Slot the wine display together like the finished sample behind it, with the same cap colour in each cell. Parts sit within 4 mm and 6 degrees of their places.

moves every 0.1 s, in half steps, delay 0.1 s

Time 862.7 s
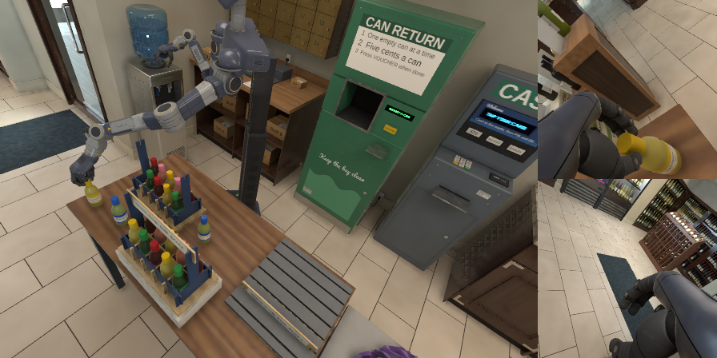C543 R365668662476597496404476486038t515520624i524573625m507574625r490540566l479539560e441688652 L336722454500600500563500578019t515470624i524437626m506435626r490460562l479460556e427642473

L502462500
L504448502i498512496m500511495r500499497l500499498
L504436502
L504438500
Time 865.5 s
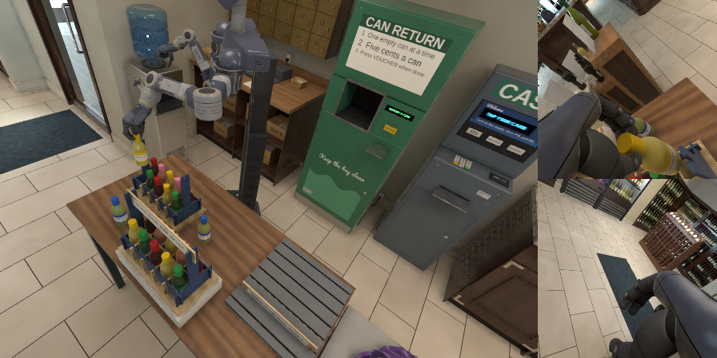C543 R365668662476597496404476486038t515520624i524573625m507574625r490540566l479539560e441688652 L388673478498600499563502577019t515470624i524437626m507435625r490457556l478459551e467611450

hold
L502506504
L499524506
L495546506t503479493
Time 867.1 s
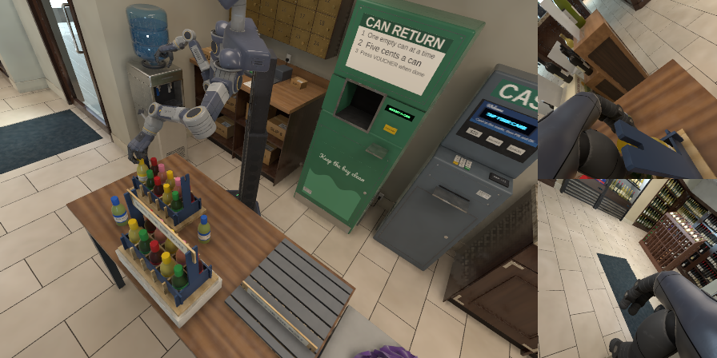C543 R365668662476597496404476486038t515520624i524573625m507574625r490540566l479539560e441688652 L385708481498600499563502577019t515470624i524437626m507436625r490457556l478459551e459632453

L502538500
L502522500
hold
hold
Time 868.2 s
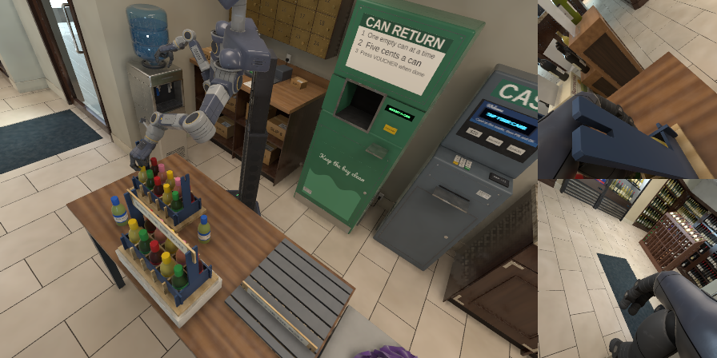C543 R365668662476597496404476486038t515520624i524573625m507574625r490540566l479539560e441688652 L385717481498600499563502577021t515472624i524436626m507435625r490457556l478459551e458637454

L504464498t500508500i500491500m500492500r500501502l500501501
L513442491r500504503l501503503e515460488
L520428484500502500500m500496500r500501505l501502505e526446485
L520424466500506500500t500502500r500501504e544436482
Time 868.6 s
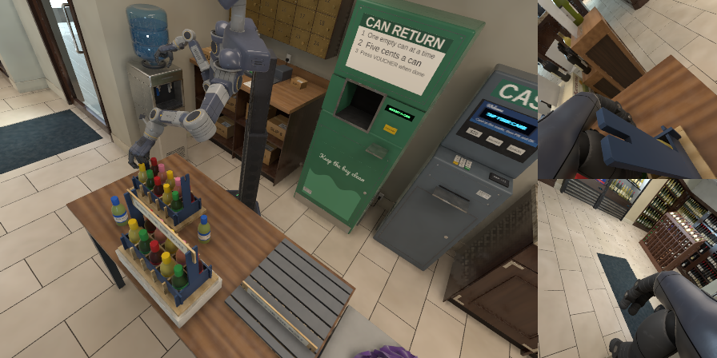C543 R365668662476597496404476486038t515520624i524573625m507574625r490540566l479539560e441688652 L386711480498600499563502577036t515478625i524428626m507427625r490458557l478460552e460633452

L517428448500510500500r499499505
L516434441500514498500r500501505l500499503
L512444445502514498500
L508458459502510500500r500500502l500500502
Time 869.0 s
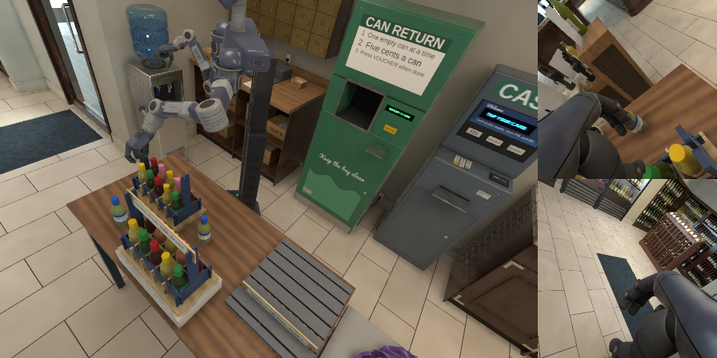C543 R365668662476597496404476486038t515520624i524573625m507574625r490540566l479539560e441688652 L389695470499600499569502573039t515480625i524426626m507426625r490459563l479461557e472619449

L505470474500508500500r500500501l500500501
L503484488e510480501
Ll500500501
hold
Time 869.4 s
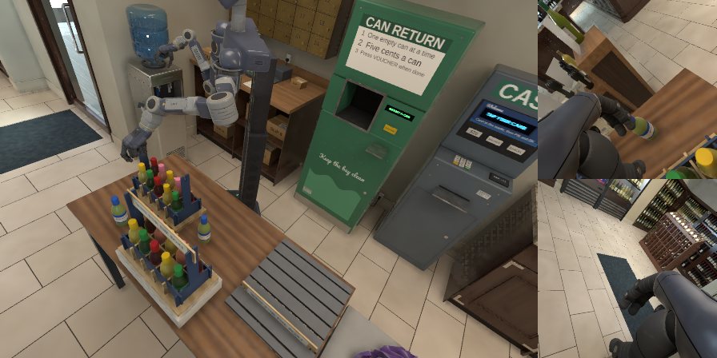C543 R365668662476597496404476486038t515520624i524573625m507574625r490540566l479539560e441688652 L390688463499600500573501568039t515480625i524426626m507426625r490460566l478460559e479612450

L502500500
hold
B498505505
B495514514
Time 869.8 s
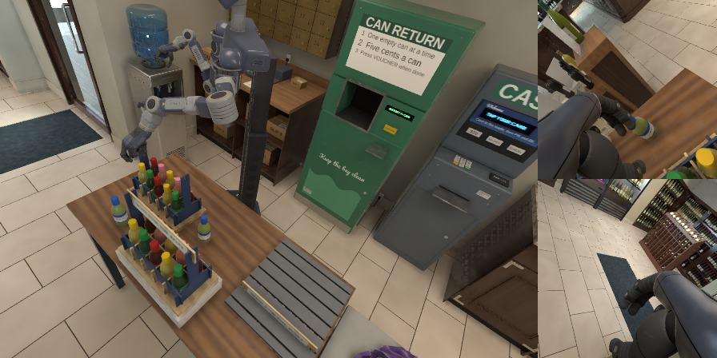C543 R365668662476597496404476486038t515520624i524573625m507574625r490540566l479539560e441688652 L390688463499600500573501568039t515480625i524426626m507426625r490460566l478460559e479612450

B492525524
B488534532
B484542540
B482548547
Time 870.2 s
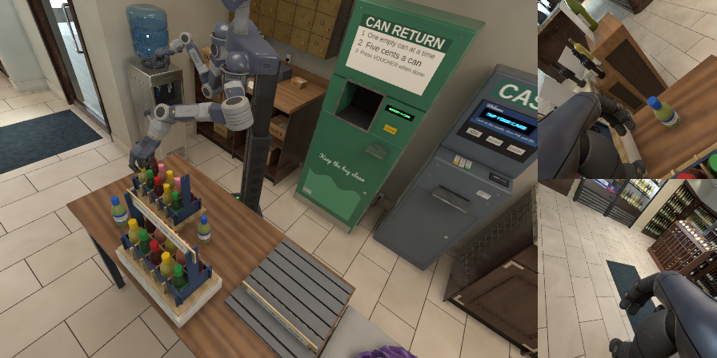C543 R365669641477597494405476479038t515520624i524573625m507574625r490540566l479539560e442688640 L406688445499600499567501574039t515480625i524426626m507426625r490460566l478460559e493612440

B480553552
B478557556
B477559558
B477559558
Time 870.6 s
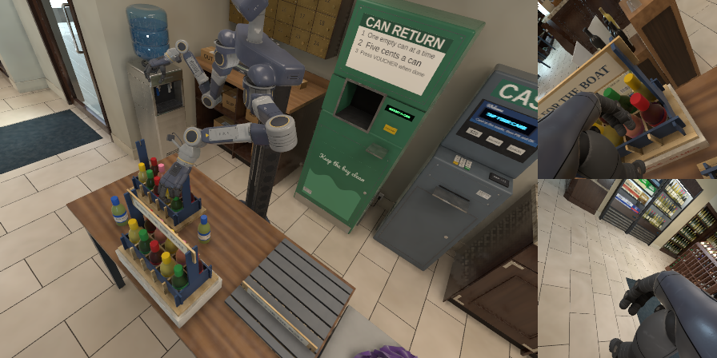C543 R371668597478597490410476463038t515520624i524573625m507574625r490540566l479539560e446688611 L445688411499600499554501584039t515480625i524426626m507426625r490460566l478460559e529612422

B477557556
B479554553
B481549548
B484543542
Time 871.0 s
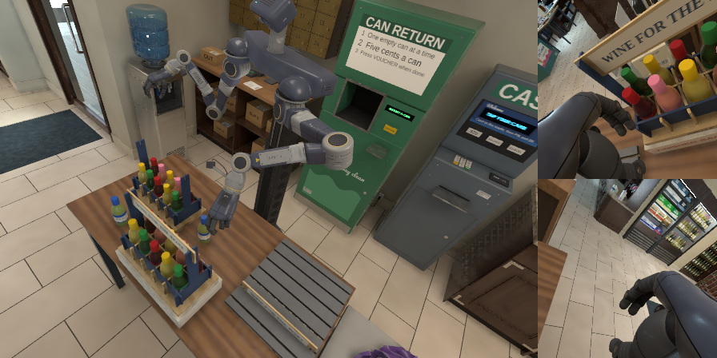C543 R383668559479597488417476450038t515520624i524573625m507574625r490540566l479539560e457688581 L484688386499600500541501591039t515480625i524426626m507426625r490460566l478460559e571612409

B487535535
B490526526
B494517516
B498507507
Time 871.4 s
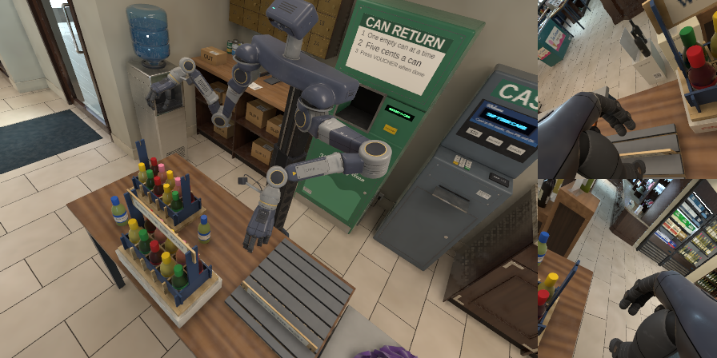C543 R395668533481597485423476441038t515520624i524573625m507574625r490540566l479539560e466688563 L515688372499600500530501595039t515480625i524426626m507426625r490460566l478460559e598612405

hold
hold
hold
hold
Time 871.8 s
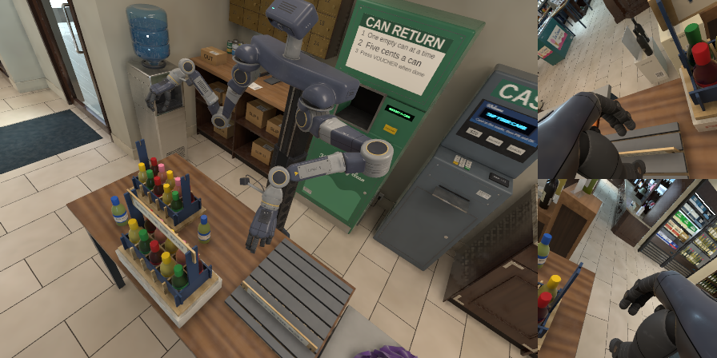C543 R395669531481597485423476440038t515520624i524573625m507574625r490540566l479539560e467688561 L516688372499600499529501596039t515480625i524426626m507426625r490460566l478460559e600612404

hold
hold
hold
hold
